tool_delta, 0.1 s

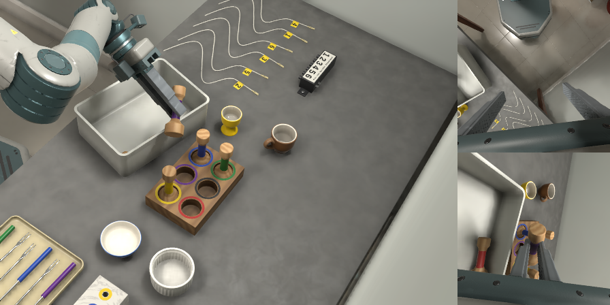R -20 1036 890, 67 62 -40, 51 -78 -36, 17. L -204 860 1310, 0 100 0, -38 0 92, 128. Camera 1182, 7 80 60, 100 -9 0

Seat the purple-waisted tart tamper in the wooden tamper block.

R486510512494497542483 L500500500500500500500
